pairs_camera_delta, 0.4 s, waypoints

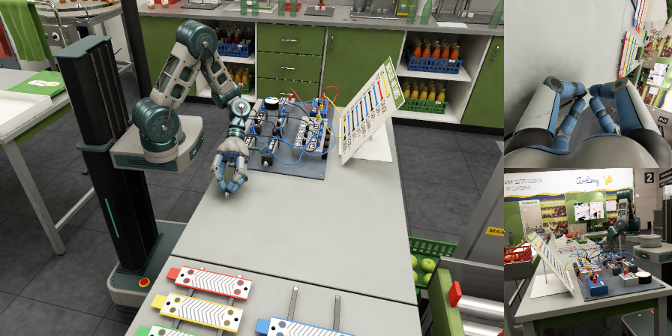R -76 59 1095, -13 95 -30, -77 -29 -57, 18, tips 0 -21 156, 16 0 154, 0 16 154, -20 0 155. Base. Camera 1584, -1 -81 -59

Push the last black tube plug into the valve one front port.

position x=+26 y=-63 z=-18 rotation rx=+9.1 ry=-3.4 rz=-4.1 grip=-16 thumb thumb_x=+0 thumb_y=+4 thumb_z=-1 index index_x=-2 index_y=+0 index_z=+0 middle middle_x=+0 middle_y=-2 middle_z=+0 ring ring_x=+5 ring_y=+0 ring_z=-2
